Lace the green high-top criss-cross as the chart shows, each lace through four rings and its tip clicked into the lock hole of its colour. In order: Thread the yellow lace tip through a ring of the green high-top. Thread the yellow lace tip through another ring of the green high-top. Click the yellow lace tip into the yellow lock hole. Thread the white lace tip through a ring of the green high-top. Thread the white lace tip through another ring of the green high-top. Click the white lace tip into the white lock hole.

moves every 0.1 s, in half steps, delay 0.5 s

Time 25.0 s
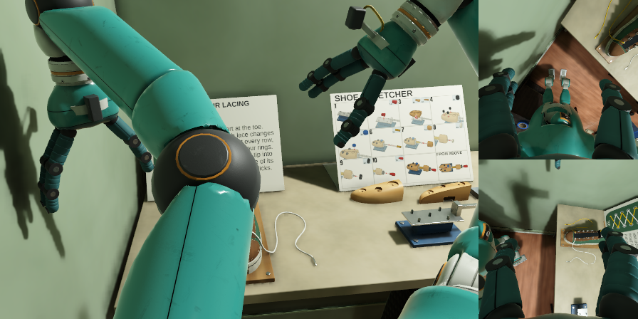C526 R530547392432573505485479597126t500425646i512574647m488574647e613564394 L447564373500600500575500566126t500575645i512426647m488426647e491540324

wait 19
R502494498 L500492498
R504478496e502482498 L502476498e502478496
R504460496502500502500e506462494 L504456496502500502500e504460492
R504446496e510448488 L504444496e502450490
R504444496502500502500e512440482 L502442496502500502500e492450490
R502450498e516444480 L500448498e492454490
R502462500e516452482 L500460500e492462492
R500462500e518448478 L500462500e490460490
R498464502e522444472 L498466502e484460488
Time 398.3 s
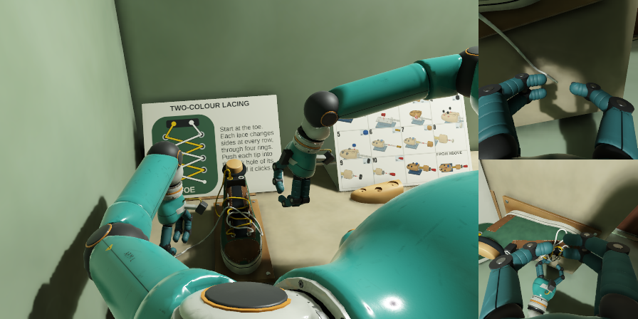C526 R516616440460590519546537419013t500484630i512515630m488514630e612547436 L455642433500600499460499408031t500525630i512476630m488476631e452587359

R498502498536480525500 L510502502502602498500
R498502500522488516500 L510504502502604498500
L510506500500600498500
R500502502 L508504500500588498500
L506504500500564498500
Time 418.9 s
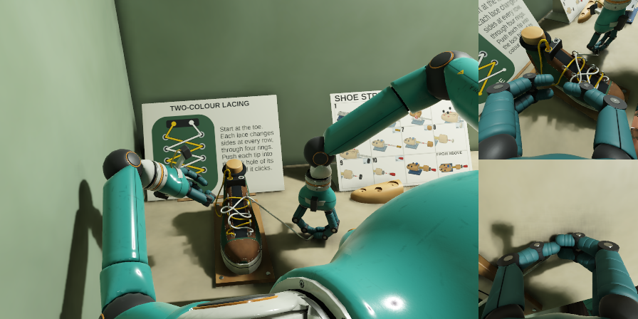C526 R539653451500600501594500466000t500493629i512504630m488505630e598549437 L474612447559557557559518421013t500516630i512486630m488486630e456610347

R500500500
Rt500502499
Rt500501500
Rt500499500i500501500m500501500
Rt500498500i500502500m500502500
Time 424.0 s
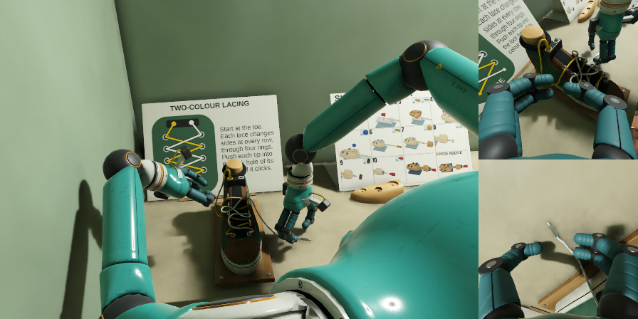C526 R528651450500600501433501426043t500470629i512529631m488529630e583543435 L474612447559557557559518421013t500516630i512486630m488486630e456611347

hold
Rm500501501
Rt500500501
Ri500501502
hold
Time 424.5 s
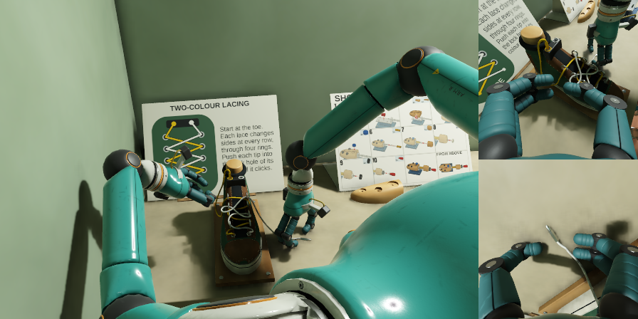C526 R528653450499600501433500426042t500470629i512529630m488529630e583545435 L474612446559557557559518421013t500516630i512486630m488486630e456611347

Rm500501502
Rt500505500i500497501m500497501
Ri500496501m500495501
R500508500t500505500i500495500
Ri500495500m500495500
R502506502t500502500i500496500m500495500
Ri500496501
Rt500502501i500496501m500496501
R502506500t500503501i500496501m500496501
Rt500503501i500496501m500496501
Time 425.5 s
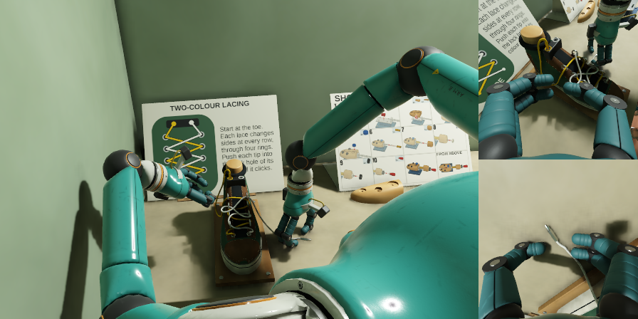C526 R527653450499600501433500426033t500475629i512525630m488525630e583545435 L474612447559557557559518421013t500516630i512486630m488486630e456611347

Rt500504500i500496500m500495500
Rt500504500i500495500m500495500
Rm500495500
Rt500503501i500496501m500496501
Rt500503501i500496501m500496501
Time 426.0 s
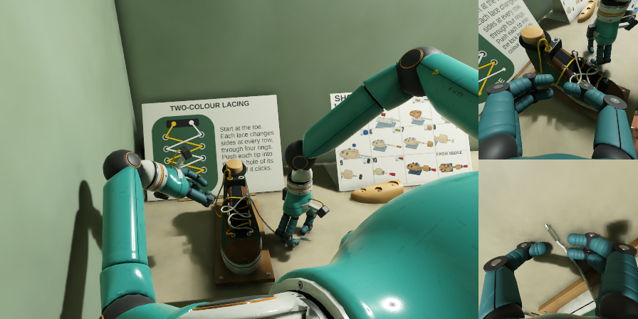C526 R527653450499600501433501426024t500478629i512519630m488519630e583545435 L474612447559557557559518421013t500516630i512486630m488486630e456611347

Rt500504501i500496501m500496501
Rt500504500i500496500m500495500
Rt500504500i500495500m500495500
Rt500504500m500495500
Rt500504501i500496501m500496501
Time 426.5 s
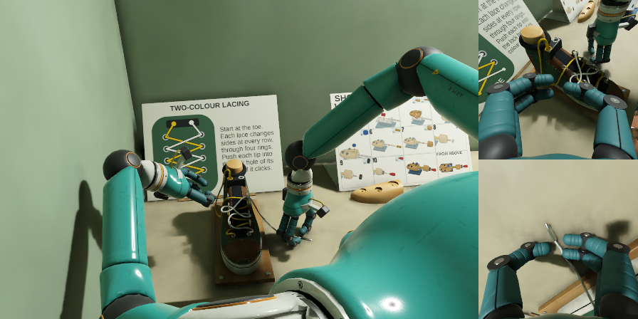C526 R527653450499600501433501426013t500482629i512513630m488512630e583545435 L474612447559557557559518421013t500516630i512486630m488486630e456611347

Rt500504501i500496501m500496501
Rt500504501i500496501m500496501
Rt500504500i500496500
Rt500504500i500501500
Rt500505500
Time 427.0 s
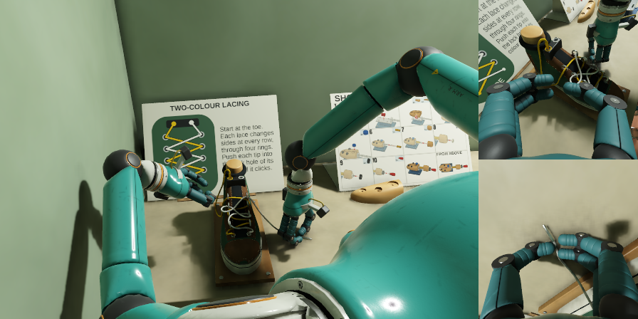C526 R527653450499600501433501426001t500488629i512507630m488505630e583545435 L474612447559557557559518421013t500516630i512486630m488486630e456611347

Rt500502500
Rt500501499i500497499m500498499
Rt500503497i500495498m500496497
Rt500504497i500494498m500495497
Rt500505497i500495498
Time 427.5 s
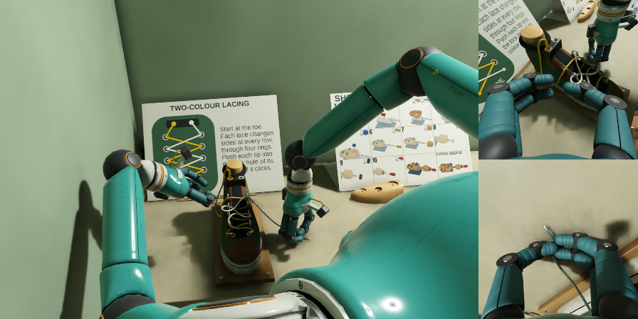C526 R527653450499600501433501426000t500492630i512505631m488502631e583545435 L474612447559557557559518421013t500516630i512486630m488486630e456611347

hold
hold
hold
hold
hold
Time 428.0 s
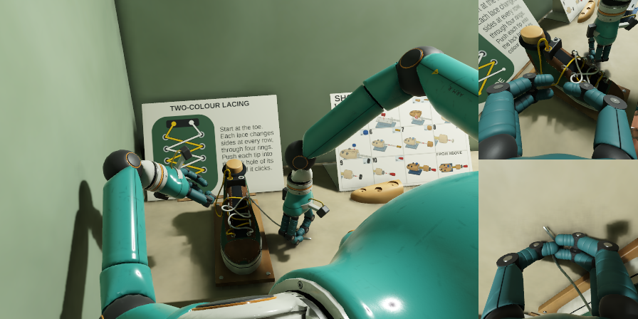C526 R527653450499600501433501426000t500492629i512504630m488502630e583545435 L474612447559557557559518421013t500516630i512486630m488486630e456611347

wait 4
R502500500
R502494500
R502480500t500504498i500496498e504482496
R500470500t500502499i500498499m500497499e506476494
R500474498e506482496
R500486498e504490498
R500492500
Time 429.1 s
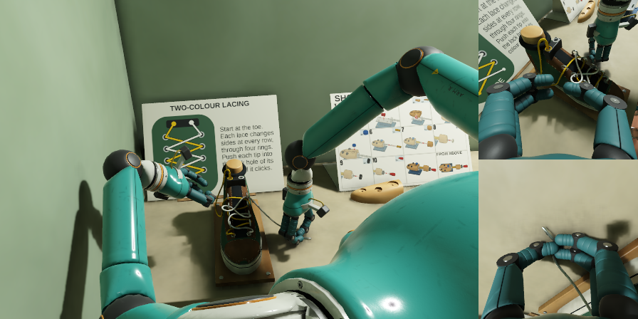C526 R527653450500600501433501426000t500493629i512504631m488502631e583545435 L474612447559557557559518421013t500516630i512486630m488486630e456611347

hold
R500500500
hold
hold
hold
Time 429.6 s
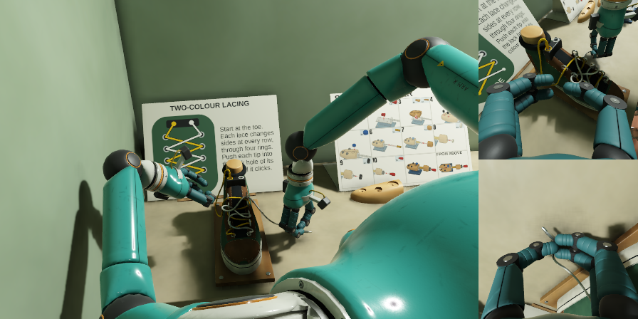C526 R528647450500600501433501426000t500492630i512504631m488501631e584540434 L474612447559557557559518421013t500516630i512486630m488486630e456611347

hold
R510494502500500502500
R522488502500500504500
R540478503502502506500
R556470503502502506500e576480503
R566466503502502506500
R568466505502502508500
R566462505502502508500e598488488
R566462505502502508500e598496484
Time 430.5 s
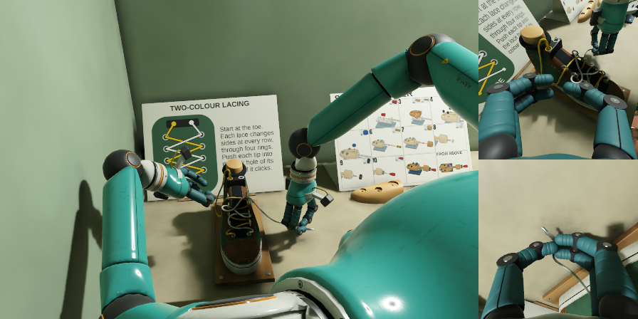C526 R531645450498600501433500426000t500492630i512504631m488501631e590537434 L474612447559557557559518421013t500516630i512486630m488486630e456611347

R556452507504502510500
R538442509504504514500
R502436510508508526500
R470438507511510536500t500503498i500497498
R450442507513512542500t500502498
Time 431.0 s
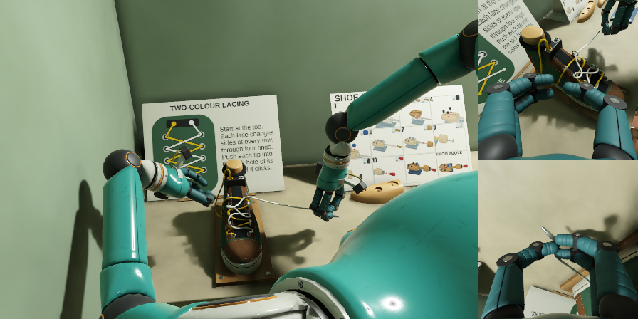C526 R549635452490599504431496428000t500492630i512504631m488501631e617533432 L474612447559557557559518421013t500516630i512486630m488486630e456610347

R444448507515512544500
R440454507515512546500t500503498e522498488
R438458507515512546500m500497498e512506496
R440464505515512544500t500504498e510528504
R440470505513512542500i500496498m500496498e512554514 Le494500496
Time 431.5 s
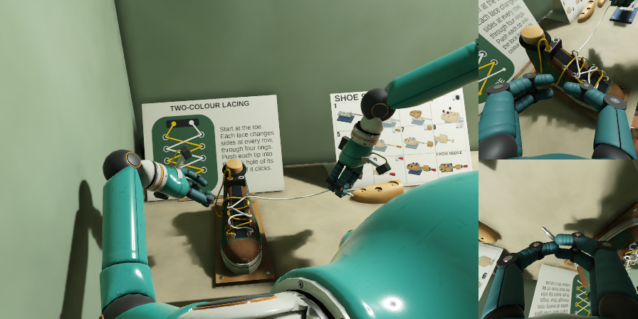C526 R550618454467594513429485431000t500492630i512504631m488501631e634531424 L474612447559557557559518421013t500516630i512486630m488486630e456611347

R438466507513510542500t500505497m500496497e508566518
R436466509513510542500
R436480509513510538500i500496497m500495497
R438482513511510534500
R442490515509508532500
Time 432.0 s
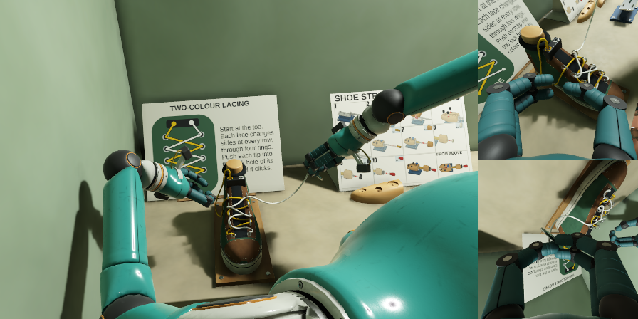C526 R532607456435569530432464436000t500492629i512503631m488501631e638537425 L474613447559557557559517421013t500516630i512486630m488486630e456611347

R444496513511508530500
R444502513511508530500t500505497
R442504513510508528500
R442508513510508526500
R442512513510506526500
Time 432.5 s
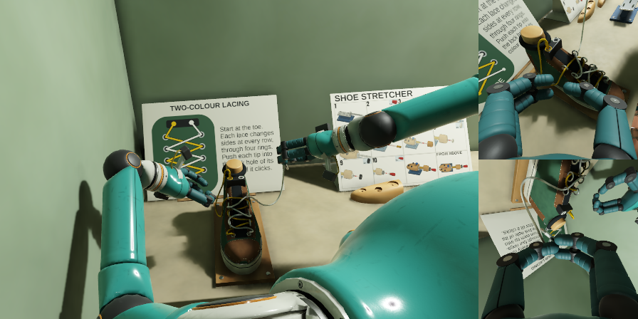C526 R514599459418539543442449437000t500492629i512503631m488501631e633556431 L474612447559557557559518421013t500516630i512486630m488486630e455610347

R456520509506504520500
R474526506504504510500
R486524504504502504500i500497498m500497498
R494516502502500504500t500503499i500498499m500498499
R498510500t500502499
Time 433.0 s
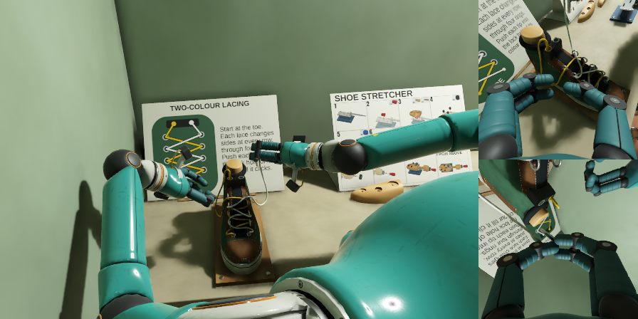C526 R498599463415512551452440436000t500492629i512503631m488501631e620581434 L474612447559557557559518421013t500516630i512486630m488486630e455610347

hold
hold
hold
hold
R500502500496500500500
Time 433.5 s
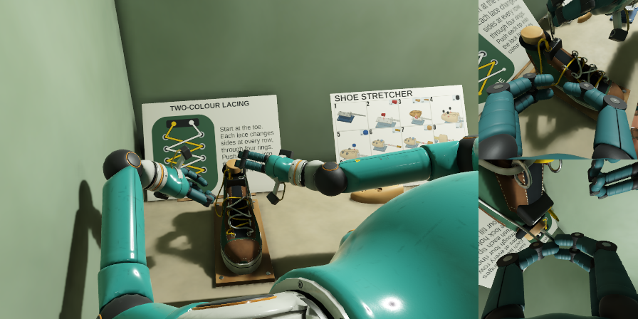C526 R492605464415504553456438435000t500492630i512503631m488501631e616591432 L474612447559557557559518421013t500516630i512486630m488486630e455610347

R500502500490502504500
R502504500482502506500
R502506500478502508500
R500506500486502506500
R500510500494500502500
R500510500
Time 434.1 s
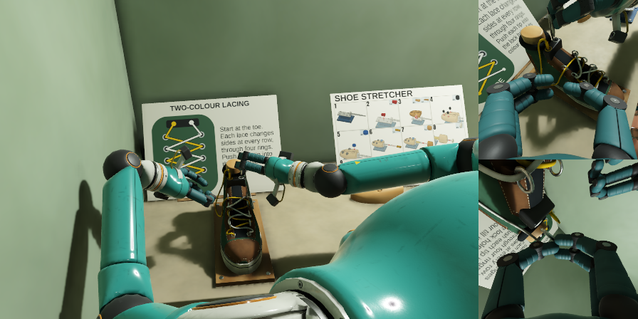C526 R492605464416505554457435437000t500492630i512503631m488501631e616591432 L474612447559557557559518421013t500516630i512486630m488486630e455610347

R500510500
R500510500t500503498
Ri500497498m500497498
R500508500t500504497
Ri500496497m500496498
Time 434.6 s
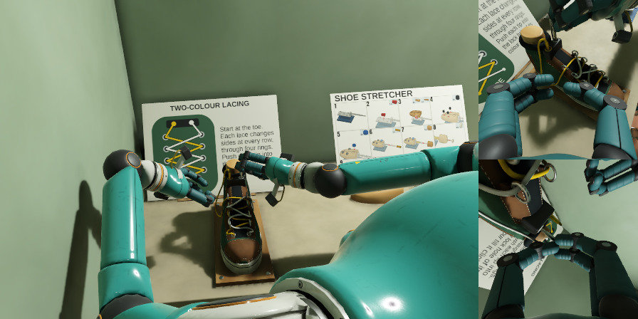C526 R493607464416507554459427445000t500492630i512503631m488501631e617593431 L474612447559557557559518421013t500516630i512486630m488486630e455610347

Rt500505497i500495497
hold
hold
R500504500498500496500m500495497
R500504500494500490500
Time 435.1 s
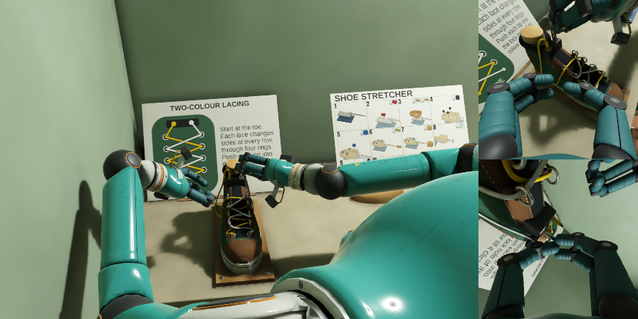C526 R492608464416507554459427445000t500493629i512504631m488501631e616594431 L474612447559557557559518421013t500516630i512486630m488486630e456610347

R500504500490500484500
R498504502486500478500
R498502502482500474500
R500502500482500472500
R500502502482500472500t500504497
R500502502482500474500
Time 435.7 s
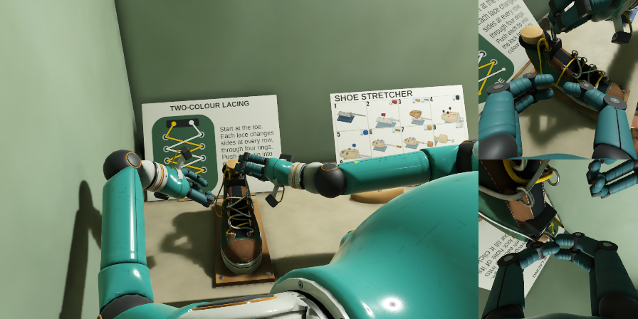C526 R492608464416513553455428447000t500493630i512504632m488501631e616588433 L474612447559557557559518421013t500516630i512486630m488486630e455610347

R500502502488500482500t500505496
R500502500492500488500i500494496e488466502
hold
hold
hold
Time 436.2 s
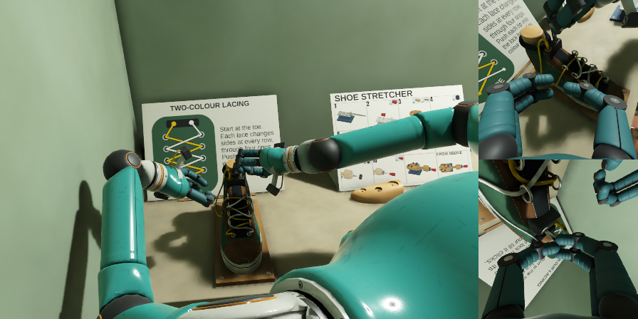C526 R492608464423541549438433458000t500493630i512505632m488501631e610567438 L474612447559557557559518421013t500516630i512486630m488486630e456610347

Rt500505497
hold
hold
R498508500
R498510502
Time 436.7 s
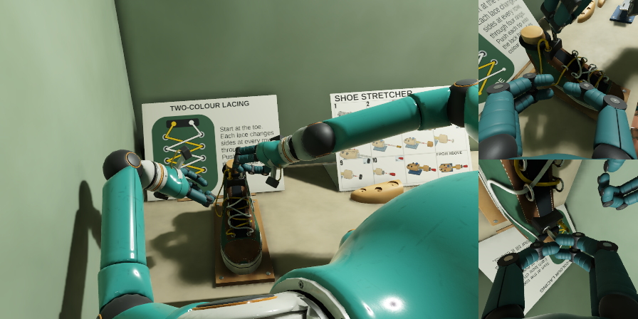C526 R492608464426549547433436461000t500493629i512505632m488501631e609563438 L474612447559557557559518421013t500516630i512486630m488486630e456610347

R500514500
R500516500
R500516500
hold
hold
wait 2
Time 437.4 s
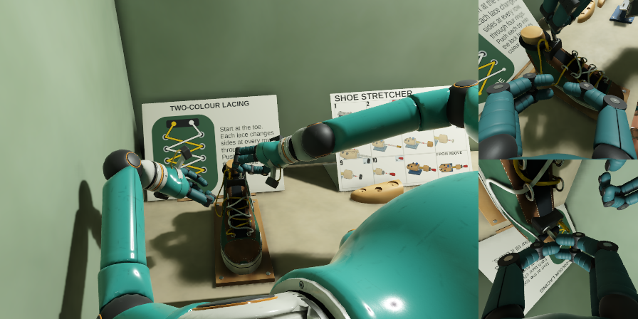C526 R492609464426548547433436461000t500493629i512505632m488501631e609564438 L474612447559557557559518421013t500516630i512486630m488486630e456610347

R500510498
R500514498
R500516498
R500518498
R500518498
R500518498
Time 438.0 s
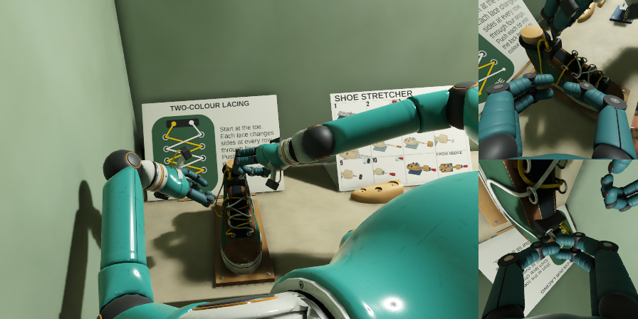C526 R492610465426549547433436461000t500493629i512505632m488501631e609564438 L474612447559557557559518421013t500516630i512486630m488486630e456610347

hold
hold
hold
R500514498
R500510498
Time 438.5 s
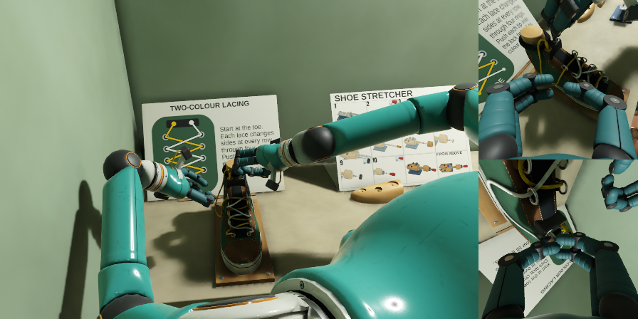C526 R492610465426548547434436461000t500494629i512506632m488502631e609565438 L474612447559557557559518421013t500516630i512486630m488486630e456610347

R500506498
R500502498
R500498498
R500494498
R498494498
Rt500504497i500495497m500495498
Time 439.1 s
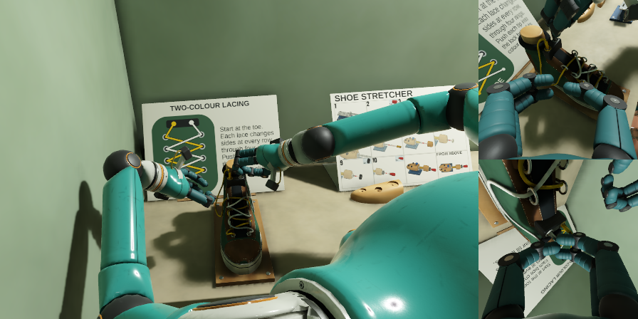C526 R492610465426549547433436461000t500494629i512505632m488502631e609564438 L474612447559557557559518421013t500516630i512486630m488486630e456610347

Rt500502498i500496498m500497498
Ri500497498
Rt500504498i500497498m500497498
Rt500505497i500497498
Rt500504497
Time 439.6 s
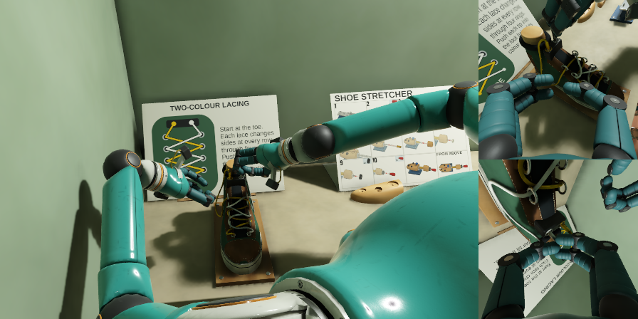C526 R492610464427549547433437461000t500493630i512504631m488501631e609564438 L474612447559557557559518421013t500516630i512486630m488486630e455610347

Rm500498499
Rt500502498
R500504500i500499499
R500508500
R500510500m500499500
